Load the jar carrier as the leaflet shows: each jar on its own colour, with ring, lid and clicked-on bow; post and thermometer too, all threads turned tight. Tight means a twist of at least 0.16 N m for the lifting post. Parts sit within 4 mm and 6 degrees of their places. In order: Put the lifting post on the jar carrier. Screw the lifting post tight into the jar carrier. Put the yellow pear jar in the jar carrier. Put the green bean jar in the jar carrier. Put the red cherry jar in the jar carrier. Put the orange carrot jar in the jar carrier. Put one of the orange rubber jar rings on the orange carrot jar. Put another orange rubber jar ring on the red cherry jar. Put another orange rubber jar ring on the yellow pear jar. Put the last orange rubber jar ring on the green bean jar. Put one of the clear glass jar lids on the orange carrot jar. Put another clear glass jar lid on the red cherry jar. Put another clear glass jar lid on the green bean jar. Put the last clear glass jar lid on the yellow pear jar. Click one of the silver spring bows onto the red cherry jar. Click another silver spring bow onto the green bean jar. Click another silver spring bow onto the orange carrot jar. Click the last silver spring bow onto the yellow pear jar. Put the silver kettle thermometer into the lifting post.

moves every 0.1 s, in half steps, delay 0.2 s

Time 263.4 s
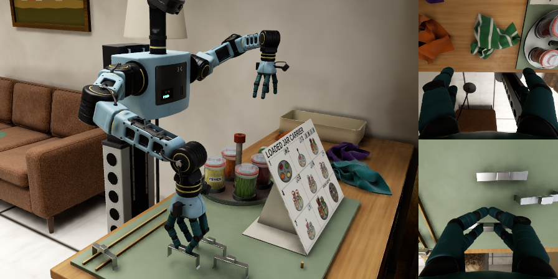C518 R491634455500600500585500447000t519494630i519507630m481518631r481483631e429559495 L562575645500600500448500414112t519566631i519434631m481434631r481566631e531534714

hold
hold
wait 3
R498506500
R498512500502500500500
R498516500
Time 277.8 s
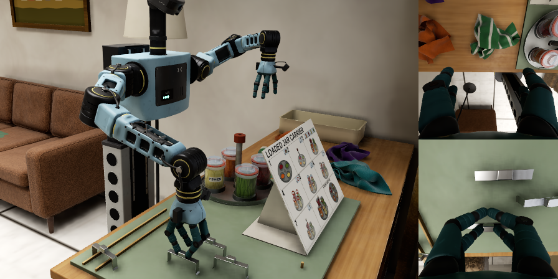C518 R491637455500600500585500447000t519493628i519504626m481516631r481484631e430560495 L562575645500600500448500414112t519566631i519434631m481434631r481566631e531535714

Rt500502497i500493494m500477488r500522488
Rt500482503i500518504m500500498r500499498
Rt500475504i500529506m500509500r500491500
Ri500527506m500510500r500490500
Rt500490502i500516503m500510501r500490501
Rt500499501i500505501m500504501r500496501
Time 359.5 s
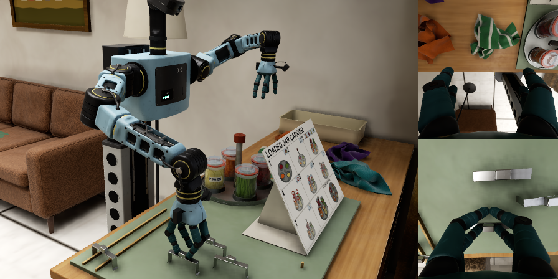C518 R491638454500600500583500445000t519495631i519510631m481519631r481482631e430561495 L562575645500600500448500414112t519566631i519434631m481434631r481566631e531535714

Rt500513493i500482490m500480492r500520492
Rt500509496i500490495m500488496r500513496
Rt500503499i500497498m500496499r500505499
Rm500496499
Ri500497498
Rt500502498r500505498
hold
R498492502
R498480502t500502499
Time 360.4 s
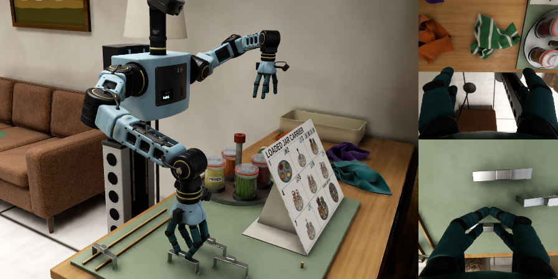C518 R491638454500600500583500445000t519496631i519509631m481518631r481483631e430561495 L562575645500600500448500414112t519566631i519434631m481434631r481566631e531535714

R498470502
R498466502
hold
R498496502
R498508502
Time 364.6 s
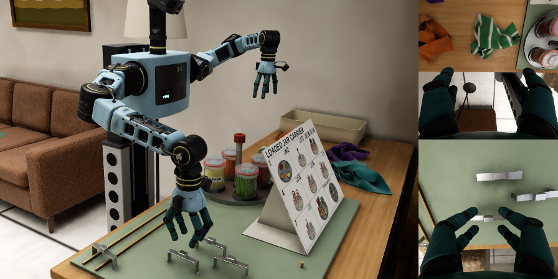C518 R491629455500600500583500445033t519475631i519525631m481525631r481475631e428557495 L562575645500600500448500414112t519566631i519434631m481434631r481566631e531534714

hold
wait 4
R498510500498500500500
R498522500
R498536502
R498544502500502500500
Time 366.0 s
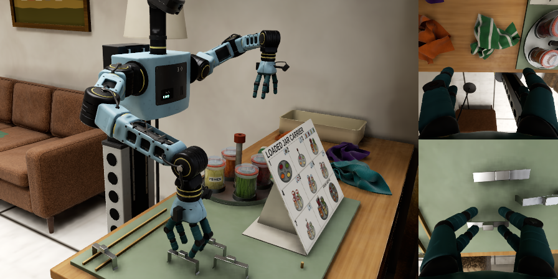C518 R491637455500600500583500444033t519475631i519525631m481525631r481475631e430560495 L562575645500600500448500414112t519566631i519434631m481434631r481566631e531534714

Rt500505500i500494500m500494500r500505500
hold
Rt500505500i500494500m500494500r500505500
Rt500505500i500494500m500494500r500505500
Rt500505500i500494500m500494500r500505500
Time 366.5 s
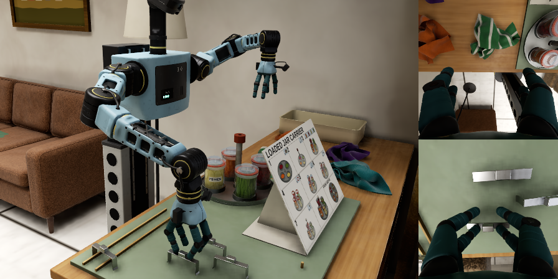C518 R491638455500600500583500444025t519479631i519520631m481521631r481478631e430560495 L562575645500600500448500414112t519566631i519434631m481434631r481566631e531534714

Rt500505500i500494500m500494500r500505500
Rt500505500i500494500m500499500r500501500
Rt500505500i500494500r500500499
Rt500505500i500494500
Rt500506500i500494500
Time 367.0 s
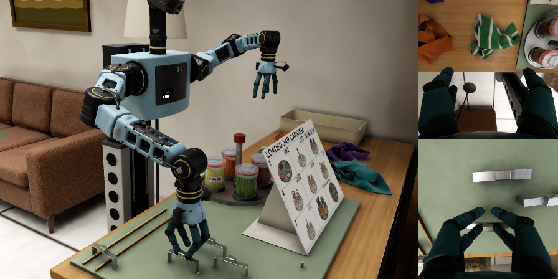C518 R491637455500600500583500444009t519487631i519512632m481517632r481481632e430560495 L562575645500600500448500414112t519566631i519434631m481434631r481566631e531534714

Rt500505500i500495500
Ri500498499m500498499
Rt500507496i500488494m500486495r500512496
Rt500516490i500474483m500471486r500527488
Rt500519488i500470479m500468482r500532484
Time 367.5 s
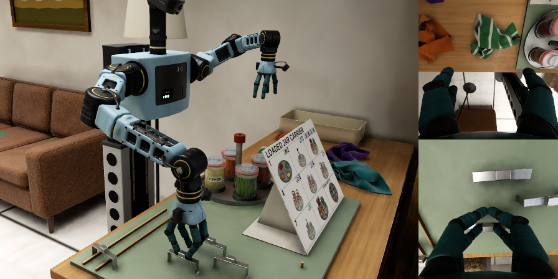C518 R491638455500600500583500444000t519493632i519507632m481517631r481481631e430560495 L562575645500600500448500414112t519566631i519434631m481434631r481566631e531534714

Rt500512493i500479487m500477489r500523490
Rt500504497i500489494m500487494r500513495
Rt500498500i500499499m500496499r500504499
Rr500504499
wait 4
R498486502
R498474502
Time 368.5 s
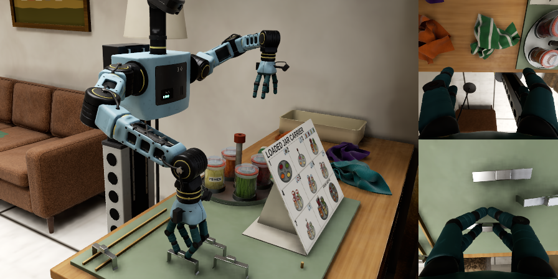C518 R491638455500600500583500444000t519492630i519506630m481516631r481481631e430560495 L562575645500600500448500414112t519566631i519434631m481434631r481566631e531534714

R498466502
R498468502i500497499
R498486502
R498502502t500502500
R498510500
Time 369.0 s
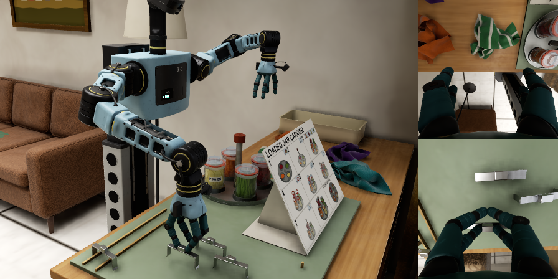C518 R491633455500600500583500444000t519492630i519506630m481516631r481481631e429559495 L562575645500600500448500414112t519566631i519434631m481434631r481566631e531534714

hold
hold
hold
hold
hold
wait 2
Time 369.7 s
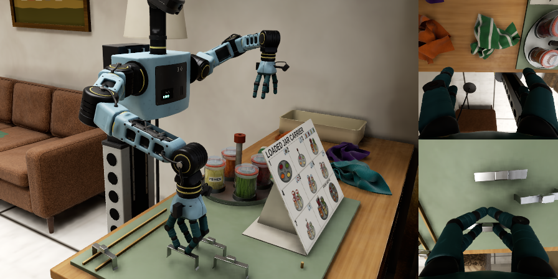C518 R491634455500600500583500444000t519492630i519506630m481516631r481481631e429559495 L562575645500600500448500414112t519566631i519434631m481434631r481566631e531534714

R498504502
R498512502500500498500
R498516502
R498516502t500502500i500496499
R498510502
Rt500502499
Ri500496498
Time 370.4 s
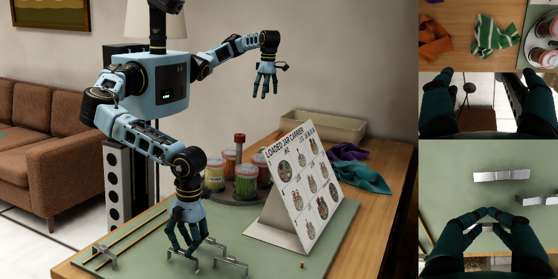C518 R491637455500600500583499444000t519492631i519506631m481516631r481481631e429560495 L562575645500600500448500414112t519566631i519434631m481434631r481566631e531534714

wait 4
Rt500499500i500500499m500497498r500503499
Rt500492500i500509500m500502499r500499499
Rt500485501i500517501m500508500r500495500
Rt500485501i500518501m500509500r500494500
hold
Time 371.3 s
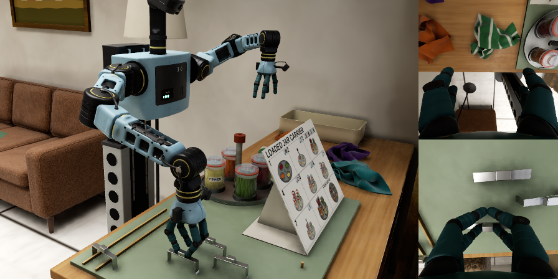C518 R491637455501600500583499444001t519490630i519507630m481517631r481481631e429560495 L562575645500600500448500414112t519566631i519434631m481434631r481566631e531534714

hold
hold
hold
hold
hold
hold
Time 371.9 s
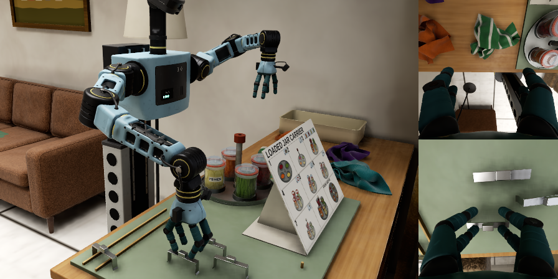C518 R491637455501600500583499444033t519475632i519525631m481525631r481475631e429560495 L562575645500600500448500414112t519566631i519434631m481434631r481566631e531534714

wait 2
R498484500
R498470500
R498452500e497478496
R498446502
R498458502500500502500
R498474502
hold
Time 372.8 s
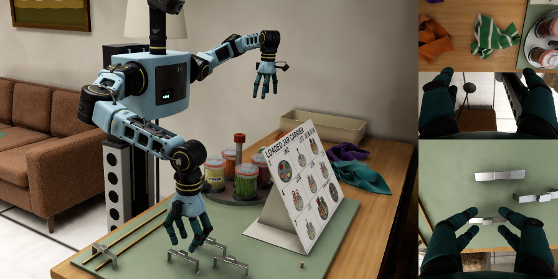C518 R491631455501600500583499444033t519475632i519525631m481525631r481475631e428558495 L562575645500600500448500414112t519566631i519434631m481434631r481566631e531534714

hold
hold
hold
hold
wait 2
R498512502502498500500
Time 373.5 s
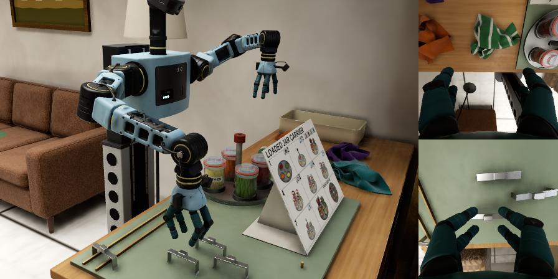C518 R491628455500600500583500444033t519475632i519525631m481525631r481475631e428557495 L562575645500600500448500414112t519566631i519434631m481434631r481566631e531535714

R498524502
R498538502
R500544502
R500540502
R498532502
R498518502
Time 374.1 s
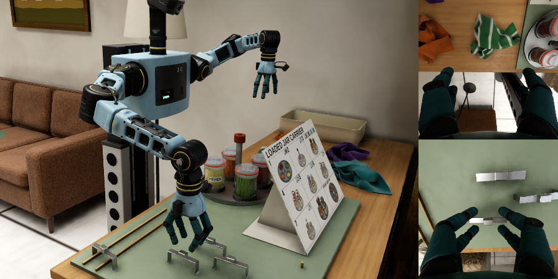C518 R491633455500600501583501445033t519475632i519525631m481525631r481475631e429558495 L562575645500600500448500414112t519566631i519434631m481434631r481566631e531535714

hold
R498502502
Rt500506500i500494500m500495500r500504500
hold
Rt500506500i500494500r500504500
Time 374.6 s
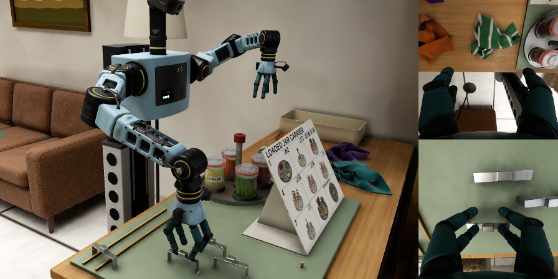C518 R491638455500600501583501445033t519475632i519525631m481525631r481475631e430560495 L562575645500600500448500414112t519566631i519434631m481434631r481566631e531535714

Rt500506500i500494500m500495500r500504501
Rt500506500i500494500m500495500r500504501
Rt500506500i500494500m500495500r500505500
Rt500506500i500494500m500495500r500506500
Rt500506500i500494500m500495500r500506500
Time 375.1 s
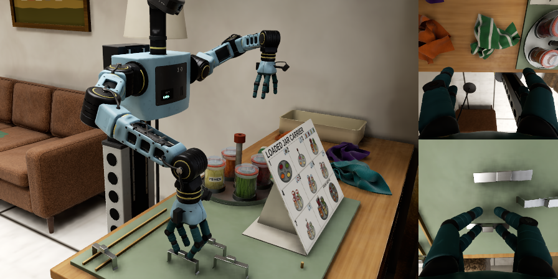C518 R491638455500600501583500445016t519485632i519516631m481521631r481480631e430560495 L562575645500600500448500414112t519566631i519434631m481434631r481566631e531535714

Rt500506500i500494500m500499500r500501500
Rt500506499i500494499
Ri500494500
Rt500507496i500489495m500487495r500515495
Rt500510495i500485492m500481493r500520492
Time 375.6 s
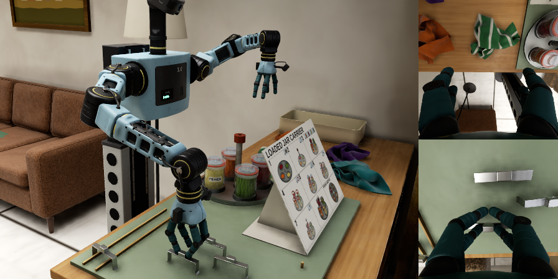C518 R491638455500600501583501445000t519493631i519508631m481518632r481482632e430560495 L562575645500600500448500414112t519566631i519434631m481434631r481566631e531534714

Rt500503498i500495497m500492498r500510497
Rt500502499i500497498m500494498r500507498
Rt500501499i500498498
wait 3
R500486502
R498474502
R498466500500500498500
R498468498498500498500
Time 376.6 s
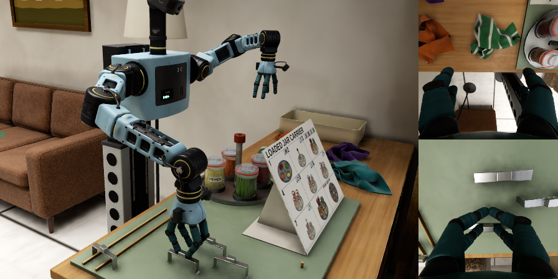C518 R491637455500600501583501445000t519494630i519508630m481517631r481483632e430560495 L562575645500600500448500414112t519566631i519434631m481434631r481566631e531534714

R498486498
R498502500
R498510500
hold
hold
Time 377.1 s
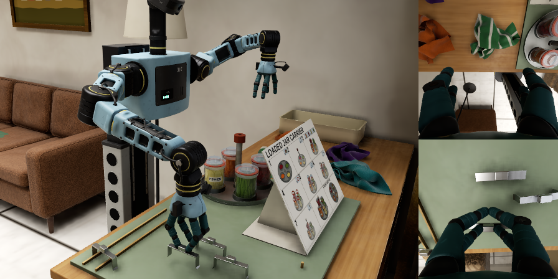C518 R491634455500600500583500445000t519494630i519508630m481517631r481483632e428559495 L562575645500600500448500414112t519566631i519434631m481434631r481566631e531535714

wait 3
Ri500496499
hold
hold
R498504502
R498510502
R498516502t500502499
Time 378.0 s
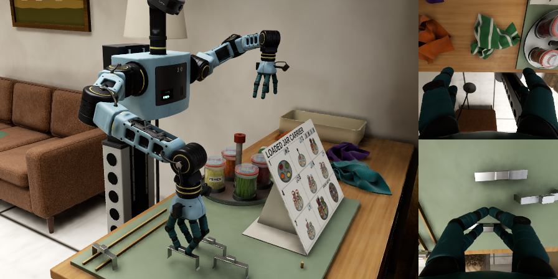C518 R491634455500600500583500445000t519494630i519507631m481517631r481483632e429559495 L562575645500600500448500414112t519566631i519434631m481434631r481566631e531535714

R498516502
hold
R498504500
hold
hold
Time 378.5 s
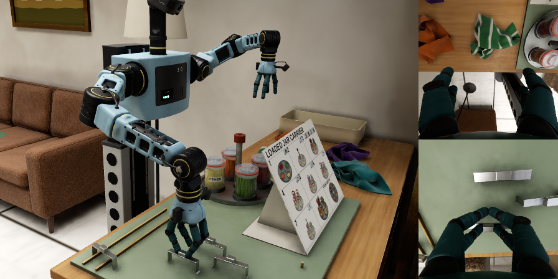C518 R491637455500600500583500445000t519494630i519507631m481517631r481483632e429560495 L562575645500600500448500414112t519566631i519434631m481434631r481566631e531535714

hold
Rt500499500i500499499m500495498r500506498
Rt500492501i500507500m500500499r500500499
Rt500484501i500515501m500506500r500494500
Rt500483501i500517501m500507500r500492500
Rm500507500
Rm500504500
hold
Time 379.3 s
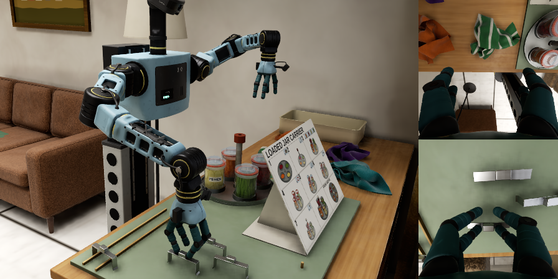C518 R491637455500600500583500445022t519480631i519519631m481521631r481479632e429560495 L562575645500600500448500414112t519566631i519434631m481434631r481566631e531535714

hold
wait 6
R500486502
R500470502
R498454502
R498446502
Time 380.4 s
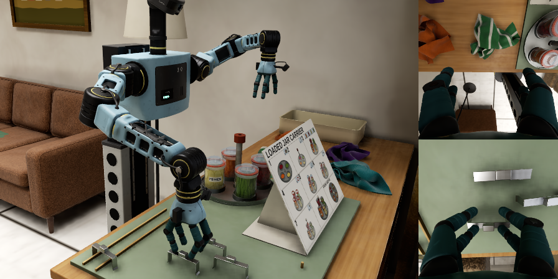C518 R491637455500600500583500445034t519475632i519525631m481525631r481475632e429560495 L562575645500600500448500414112t519566631i519434631m481434631r481566631e531535714

R498456502
R498472502502500502500
hold
hold
R500498500
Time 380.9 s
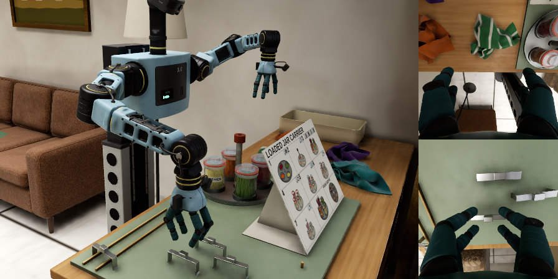C518 R491629455501600500583499445034t519475632i519525631m481525631r481475632e427557495 L562575645500600500448500414112t519566631i519434631m481434631r481566631e531535714

hold
hold
hold
hold
R498510502
R498524502498498500500
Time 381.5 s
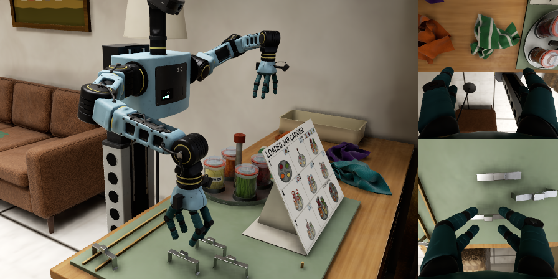C518 R491628455500600501583501445034t519475632i519525631m481525631r481475632e428557495 L562575645500600500448500414112t519566631i519434631m481434631r481566631e531535714

R500538502
R500544500e514510501
R500540500e514510501
R498532500e509506502
R498518500
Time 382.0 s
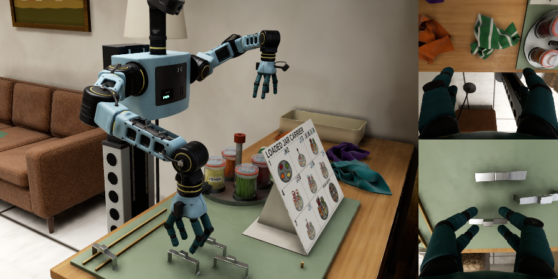C518 R491634455499600500584501446034t519475632i519525631m481525631r481475632e429559495 L562575645500600500448500414112t519566631i519434631m481434631r481566631e531535714

hold
R498502502
Rt500506500i500494500m500495500r500506500
hold
Rt500506500i500494500m500495500r500506500
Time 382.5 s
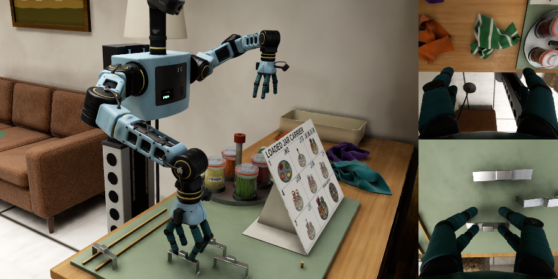C518 R491638454499600500584500446034t519475632i519525631m481525631r481475632e430560495 L562575645500600500448500414112t519566631i519434631m481434631r481566631e531535714

R498500502500500498500t500506500i500494500m500495500r500507500
Rt500506500i500494500m500495500r500507500
Rt500506500i500494500m500495500r500507500
R500500500t500506500i500494500m500499500r500507499
Rt500506500i500494500r500502499
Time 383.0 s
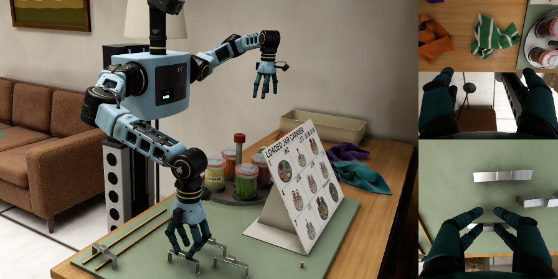C518 R491638455500600500584500446016t519484632i519517631m481519631r481482632e430560495 L562575645500600500448500414112t519566631i519434631m481434631r481566631e531534714

Rt500506500i500494500
Rt500506500i500494500
Ri500494499
Rt500507496i500489495m500487496r500514495
Rt500510494i500485491m500482493r500520492
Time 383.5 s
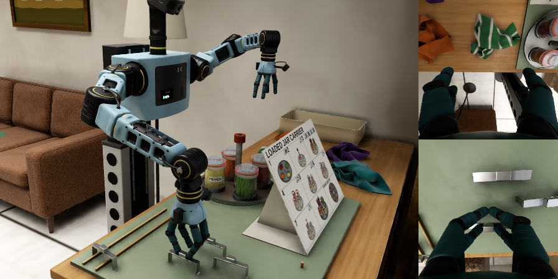C518 R491638455500600500584500446000t519494632i519508632m481518631r481482632e430560495 L562575645500600500448500414112t519566631i519434631m481434631r481566631e531534714

Rt500503498i500495497m500493498r500509497
Rt500501499i500497498m500495498r500507498
Ri500498499
Rt500501499m500494498
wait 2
R498486502
R498474502
R496466503
R494470501
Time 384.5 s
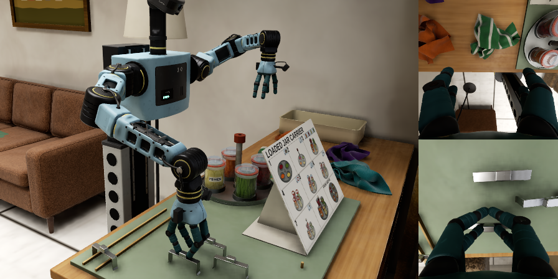C518 R491637455500600500584500446000t519494630i519507631m481518631r481484631e430560495 L562575645500600500448500414112t519566631i519434631m481434631r481566631e531535714

R494486501
R498502500
R498510502t500502499i500497498
hold
R498502502
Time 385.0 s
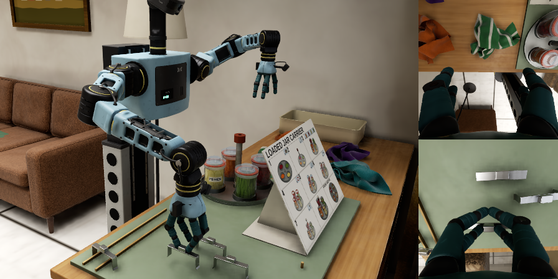C518 R491634455500600500584500446000t519494630i519507631m481518631r481484632e428558495 L562575645500600500448500414112t519566631i519434631m481434631r481566631e531535714

hold
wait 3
R500504502
R500510502
R500514502
R498516500
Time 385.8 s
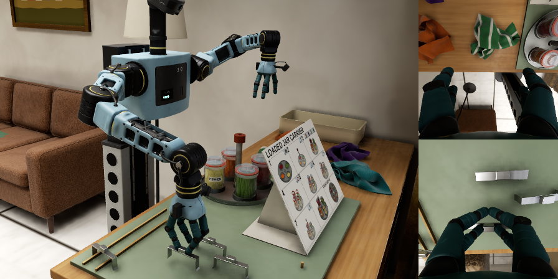C518 R491635455500600500584500446000t519494630i519507630m481518631r481484632e429559495 L562575645500600500448500414112t519566631i519434631m481434631r481566631e531535714

hold
hold
hold
R498498502
hold
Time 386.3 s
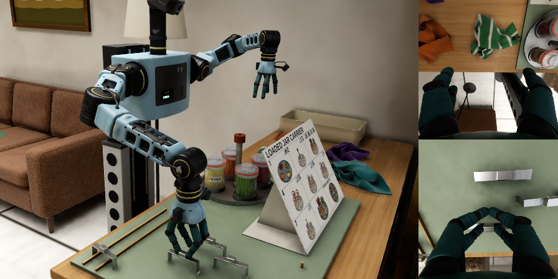C518 R491637455500600500584500446000t519494630i519507630m481518631r481484632e429560495 L562575645500600500448500414112t519566631i519434631m481434631r481566631e531535714

hold
Rt500501500i500498499m500495498r500505498
Rt500492501i500506501m500500499r500500499
Rt500484501i500515501m500505500r500493500
Rt500482501i500517501m500507500r500492500
Rt500488500r500492500
Rr500496500
hold
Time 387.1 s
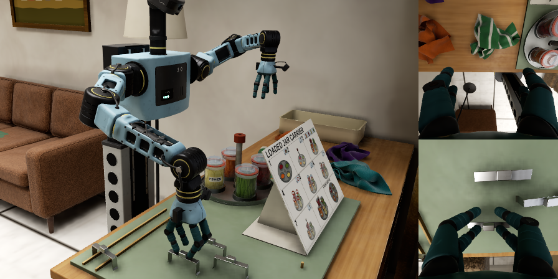C518 R491637455500600500584500446026t519478632i519521631m481523631r481478631e429560495 L562575645500600500448500414112t519566631i519434631m481434631r481566631e531535714

hold
hold
hold
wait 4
R498484502
R498470502
